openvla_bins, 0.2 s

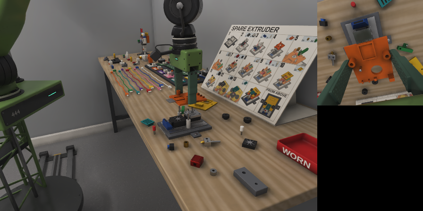R 78 -27 627, 6 92 39, -33 -35 88, 75. Base. Camera 317, -7 -92 -38

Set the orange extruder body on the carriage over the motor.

130 136 125 128 128 128 175 128 128 128
